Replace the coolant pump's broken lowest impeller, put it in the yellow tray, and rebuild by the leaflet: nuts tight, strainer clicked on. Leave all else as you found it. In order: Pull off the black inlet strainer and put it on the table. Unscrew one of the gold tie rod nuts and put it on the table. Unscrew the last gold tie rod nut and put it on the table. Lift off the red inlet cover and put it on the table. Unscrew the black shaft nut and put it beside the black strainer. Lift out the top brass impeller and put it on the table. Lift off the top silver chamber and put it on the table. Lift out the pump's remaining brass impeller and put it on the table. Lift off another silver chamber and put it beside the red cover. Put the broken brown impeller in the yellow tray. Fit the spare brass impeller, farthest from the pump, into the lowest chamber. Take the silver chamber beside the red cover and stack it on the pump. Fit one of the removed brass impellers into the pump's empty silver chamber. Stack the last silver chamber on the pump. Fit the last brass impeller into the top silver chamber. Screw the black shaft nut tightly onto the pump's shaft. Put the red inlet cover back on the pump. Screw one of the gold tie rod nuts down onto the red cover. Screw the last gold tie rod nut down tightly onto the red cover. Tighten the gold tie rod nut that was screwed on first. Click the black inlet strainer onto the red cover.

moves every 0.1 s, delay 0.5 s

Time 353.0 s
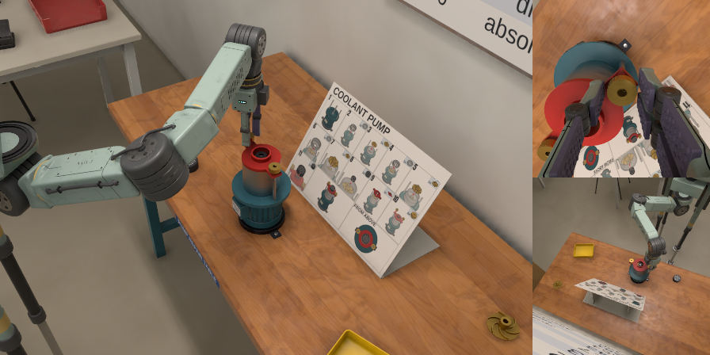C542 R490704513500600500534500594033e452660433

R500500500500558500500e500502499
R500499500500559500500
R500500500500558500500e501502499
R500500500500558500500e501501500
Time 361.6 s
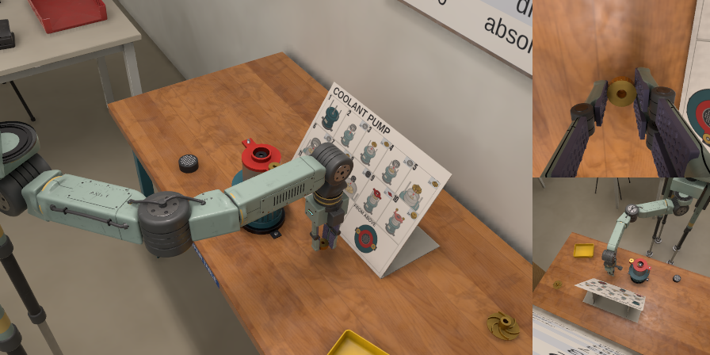C542 R535750467500600500587500550026e456687423

R500501500500500500511
hold
hold
hold
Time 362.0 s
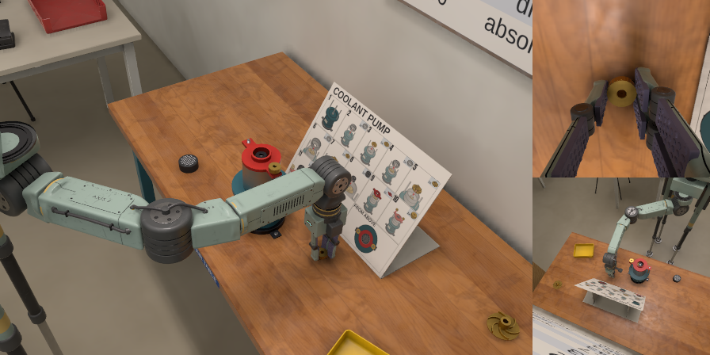C542 R535757467500600500587500550026e456691423

hold
hold
R500492500
R500478500
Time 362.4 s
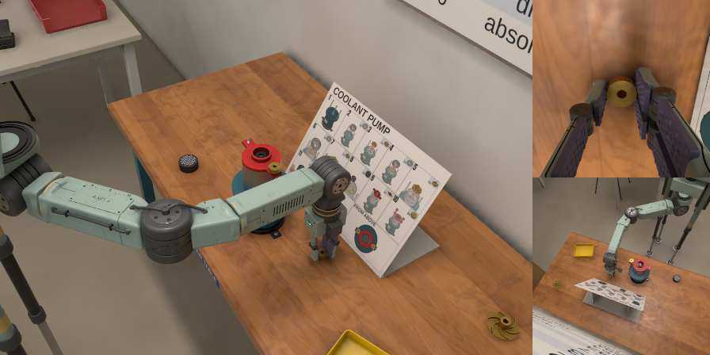C542 R535758467500600500587499550030e456691423

R499464500500505501500
R497453502500512501500
R494448505500523500500
R490446507500535500500
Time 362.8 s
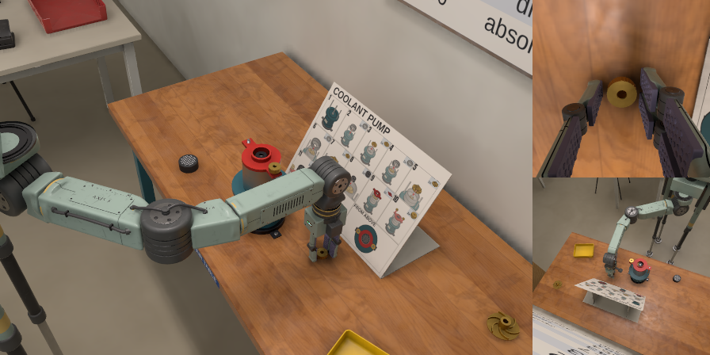C542 R535757467500600500587500550037e456691423

R488451507499544501500
R488456508500550501500
R487464509500551500500
R486467509500554500500
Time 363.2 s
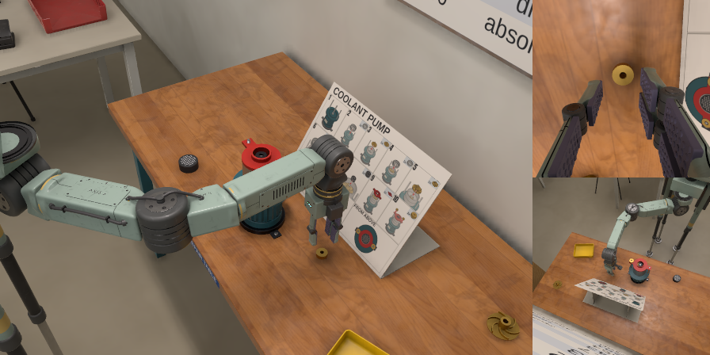C542 R534740468500600500593500537037e455684423

R487471510500553501500
R487475510500553501500
R487478509500552500500e492477502
R487480509500553500500
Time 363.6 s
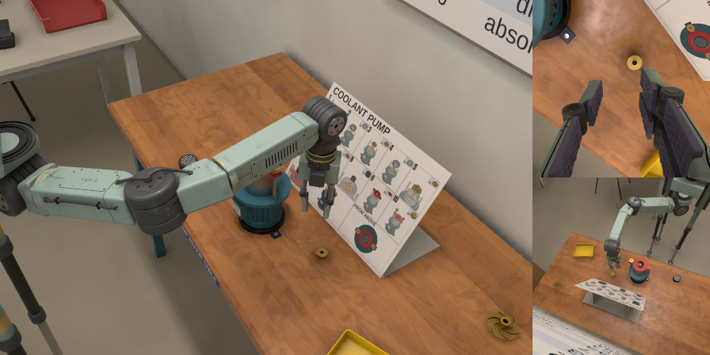C542 R529720471500600500595500470037e453671424

R487481509500553500500e493485502
R487483509500553500500e496492500
R487485509500553501500e496495499
R486487509501553501500e498496499
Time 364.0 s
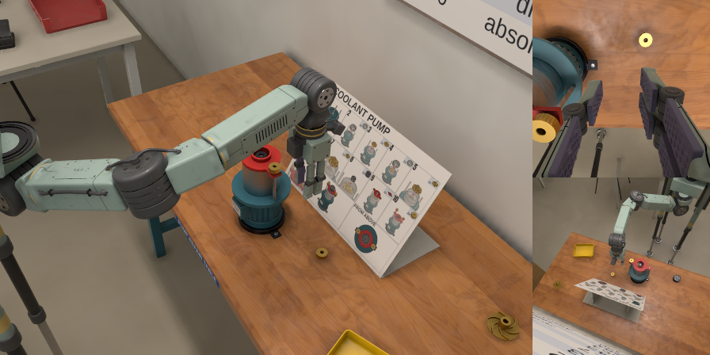C542 R523707476500600500544500410037e450662424

R486488509500553500500e497496498
R487489509500554500500e498497499
R487492509500552500500e498498499
R488496509500549501500e499500499
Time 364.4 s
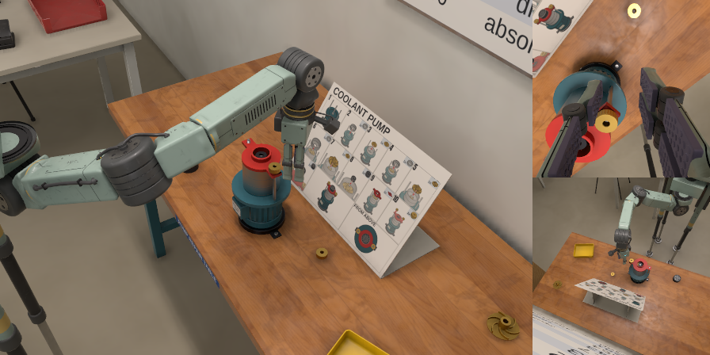C542 R517699480500600500465500406037e447654425

R489501508500544501500e498498499
R491506506500534500500e497496498
R495513503500522500500
R498522501500510501500
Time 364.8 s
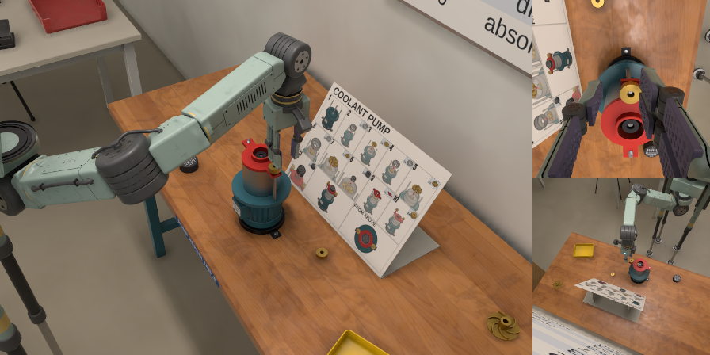C542 R511694484501600500408501461037e445653424

R500526500
R500521500
R499513500500500500480
R500505500
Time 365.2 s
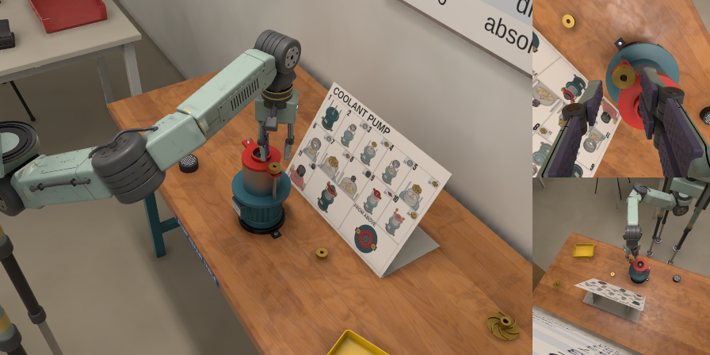C542 R506695487501600500402501519037e444651423

R500501500
hold
hold
hold
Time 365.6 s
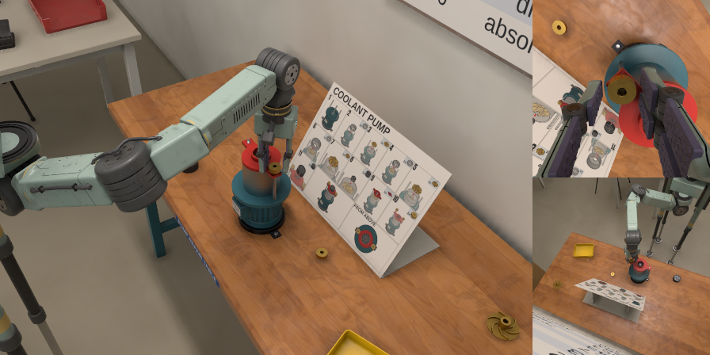C542 R506705487499600500403500524037e445654421

hold
hold
hold
hold
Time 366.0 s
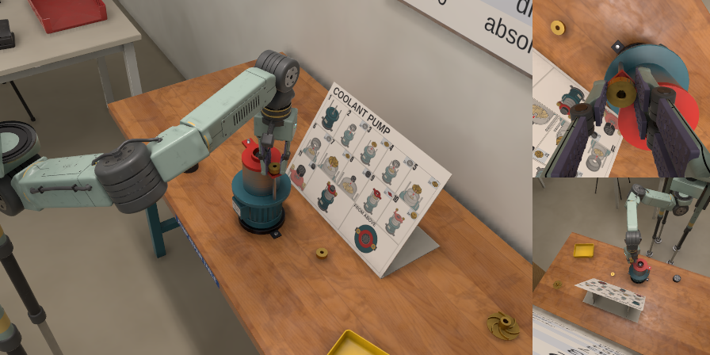C542 R506705487499600500403500524027e445655421

R500500500501476499500
R500500500501452499500
R500500500500444500500
R500500500500443500500
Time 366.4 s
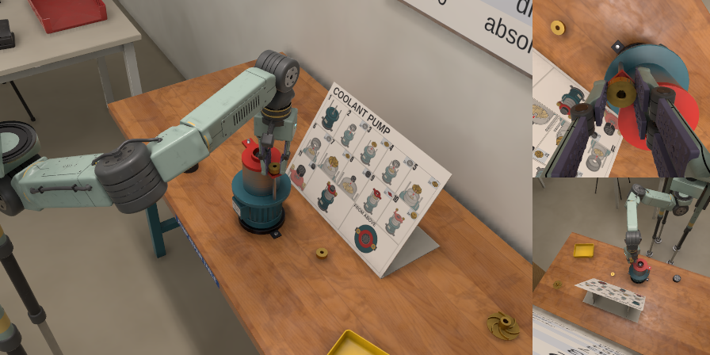C542 R506705487499600500403500524026e445655421

R500500500500444500500
R500500500500443500500
R500500500500444500500
R500500500500444500500
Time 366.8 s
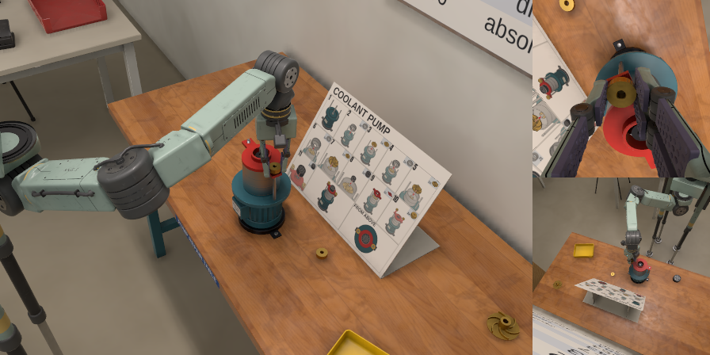C542 R506705487500600500403500477026e446657420

R500500500500444500500
R500500500500444500500
R500500499500443500500e500501499
R500500499500444500500
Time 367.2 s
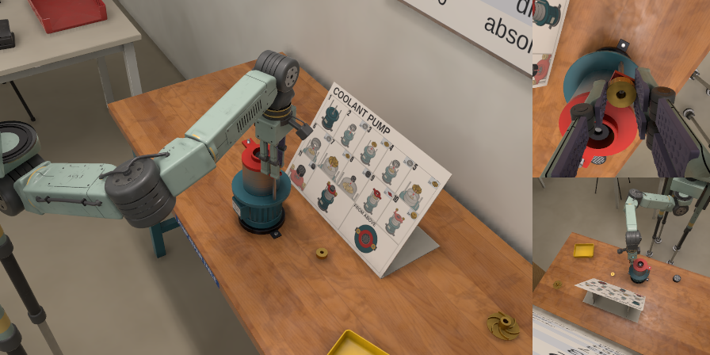C542 R506705487500600500454500411026e448662420

R500500499500445500500
R500500499500444500500e499499499
R500500499500444500500e497494499
R500500499500443500500
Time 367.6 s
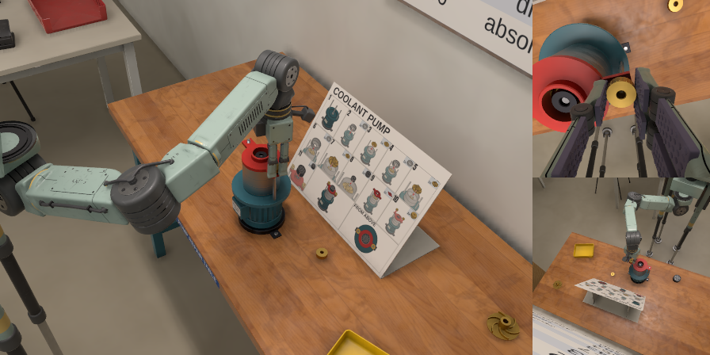C542 R506705487500600500538500408026e450667420

R500500499500443500500
R500500499500442500500e499496500
R501500499500443500500
R501500499500444500500
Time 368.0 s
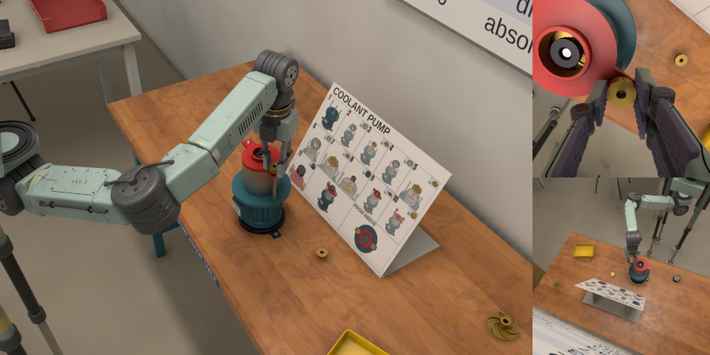C542 R506705487500600500595500468026e450667420

R501500499500443500500e500501500
R501500499500444500500e498494500
R501500499500444500500
R501500499500445500500
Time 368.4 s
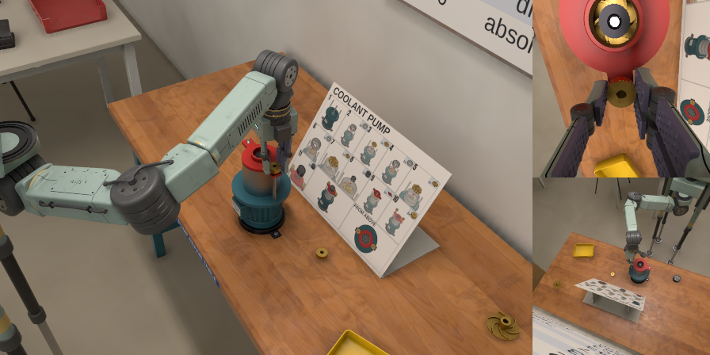C542 R506705487500600500585500552026e450667420

R501500500500444500500
R501500500500448500500
R501500500500468500500
R501500500500488500500
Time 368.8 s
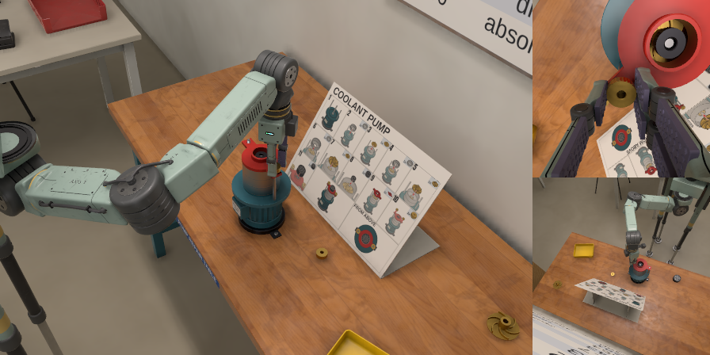C542 R506705487500600500516500599026e449667419

hold
hold
R501500500500501500510
R501500500500506500507
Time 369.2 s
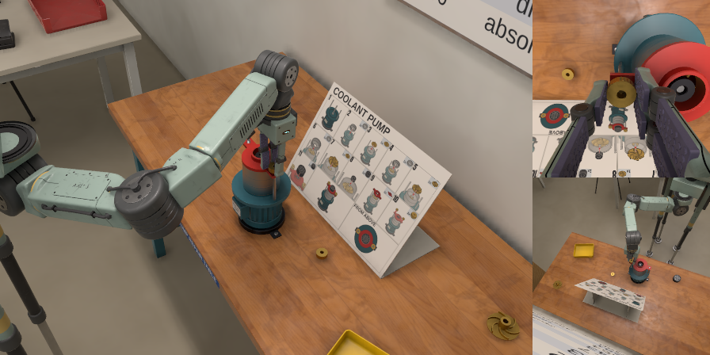C542 R506705487500600500441500581026e451670420

R501500500500526500500
R500500500500547500500
R499499500500556500500
R500500500500558500500
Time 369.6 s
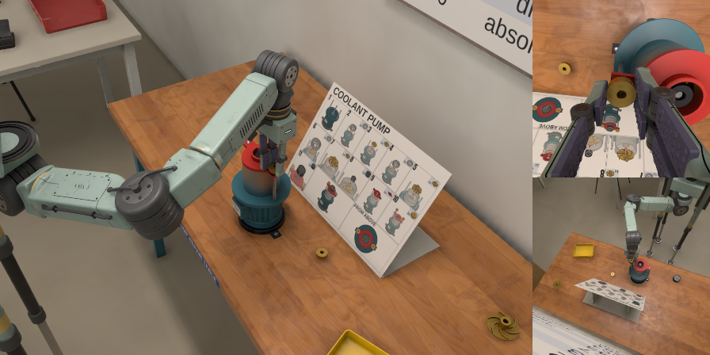C542 R506705487500600500438500578026e451670420

R500500500500557500500
R500500500500557500500
R500500500500558500500
R500500500500558500500e494486500
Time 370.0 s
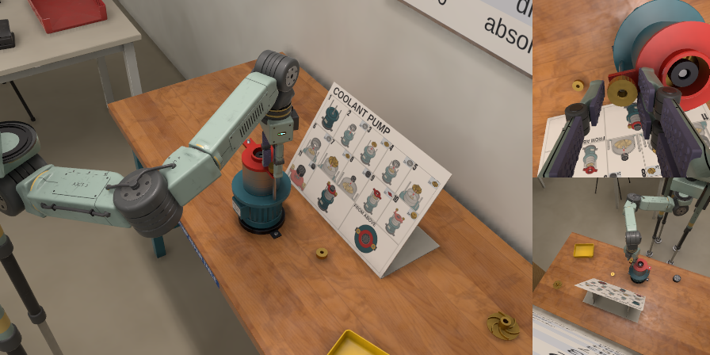C542 R506705487500600500482500598033e450669420

R500500500500557500500
R500499500500558500500
R500500500500558500500
R500500500500558500500e497494500
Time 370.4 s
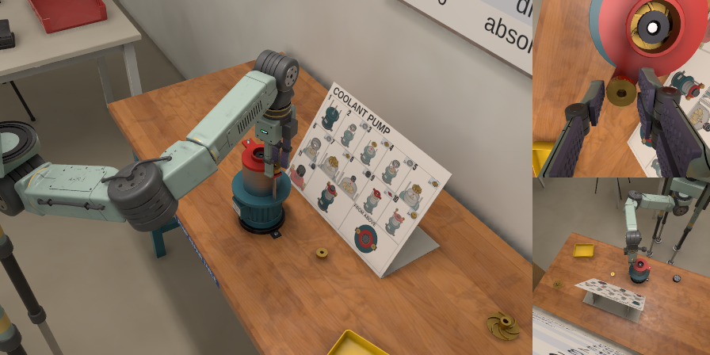C542 R506705487500600500565500576033e449665420

R500500500500557500500e499499499
R500500500500557500500e499499499
R500500500500558500500e500502499
R500500501500557499500
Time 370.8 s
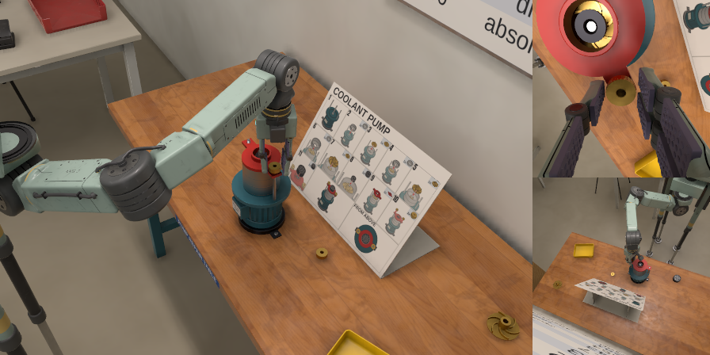C542 R506705487500600500600500498033e447659420

R500500500500558500500e501503499
R500499500500557500500
R500501500500558500500e500500500
R500500500500558500500e501502500
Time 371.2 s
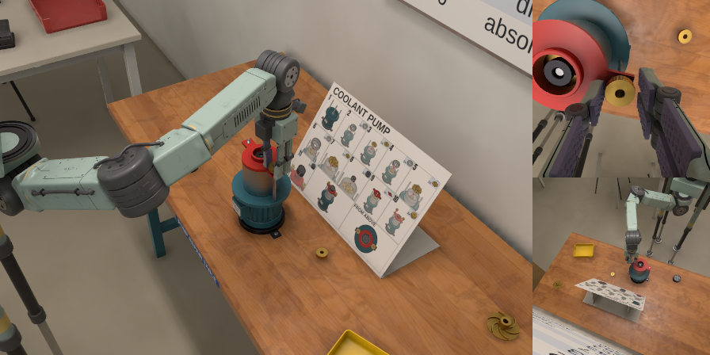C542 R506705487500600500562500422033e446657420

R500500500500558500500
R500500500500553500489e501501500
R500500500500533500500
R500500500500507500500e503507499
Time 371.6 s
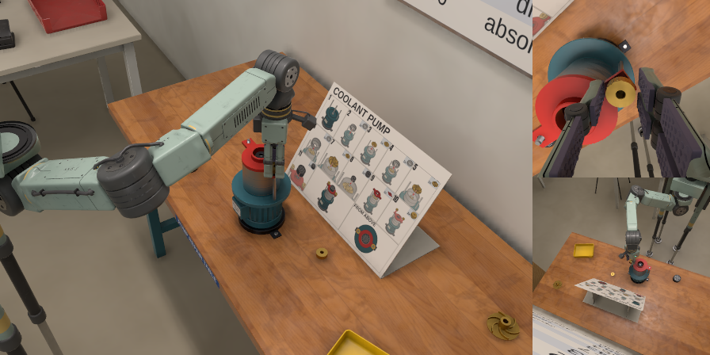C542 R506705487500600500480500402033e446657420

R500500500500476500500
R500500500500452500500
R500500500500443500500
R500500499500441500500
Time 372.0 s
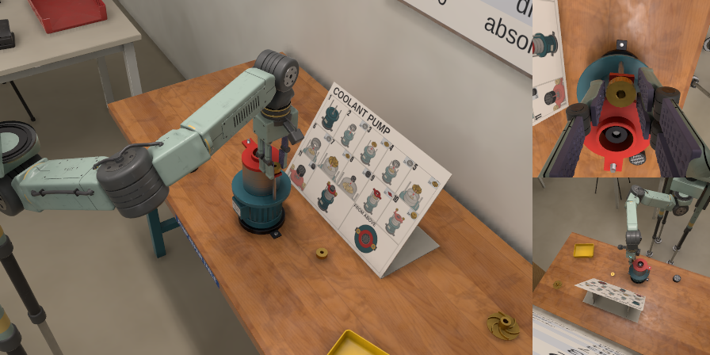C542 R506705487500600500415500447029e446657420

R500500499500443500500
R500500499500442500500
R500500499500442500500
R500500499500442500500
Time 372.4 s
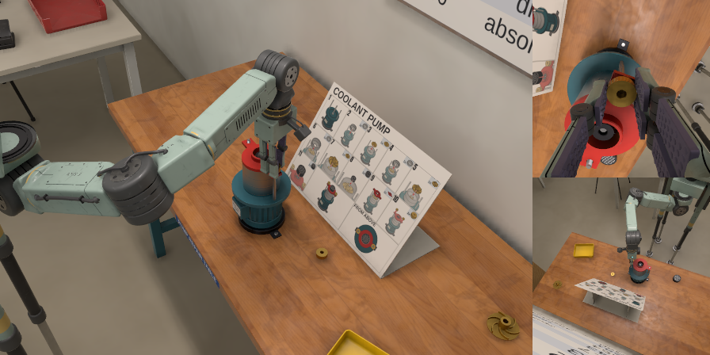C542 R506705487500600500447500415026e447661420

R500500499500441500500e499499499
R500500499500441500500
R500500499500442500500e500502499
R501500499500441500500e497494499
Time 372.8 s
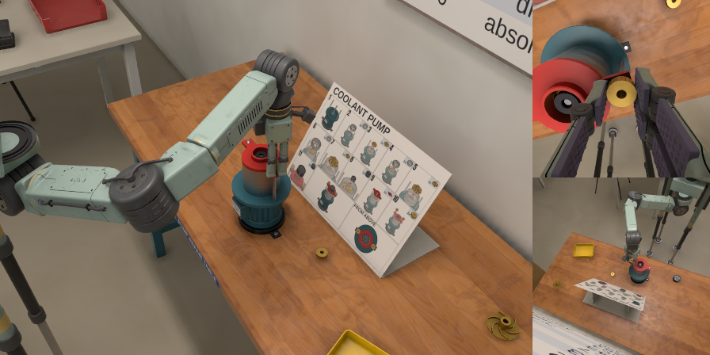C542 R506705487500600500532500405026e449665420

R501500499500442500500
R501500499500443500500
R501500499500441500500e500500500
R501500499500442500500e498495500
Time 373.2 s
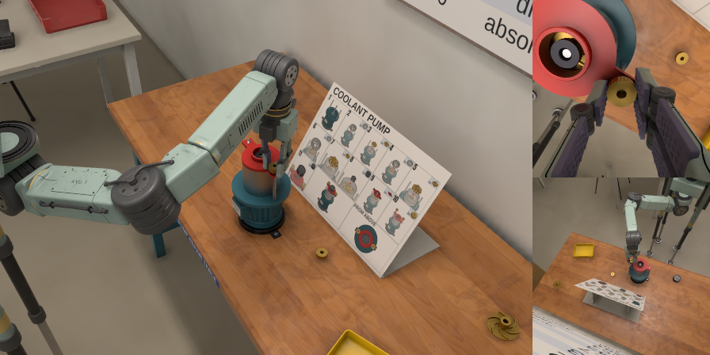C542 R506705487500600500594500466026e450667420

R501500499500443500500
R501500500500442500500e501503500
R501500500500442500500e499496500
R501500500500442500500
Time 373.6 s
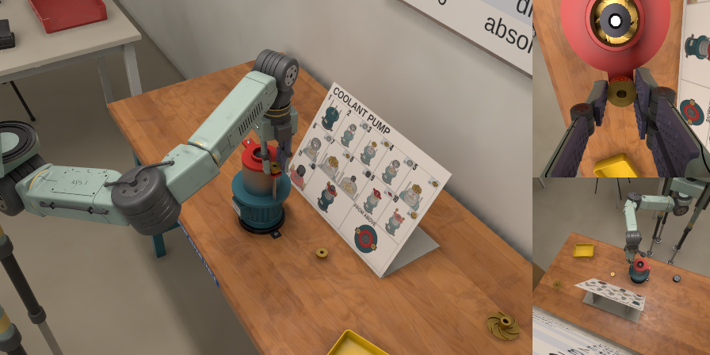C542 R506705487500600500585500553026e450667420

R501500500500441500500
R501500500500445500500
R500500500500466500500
R500500500500489500500
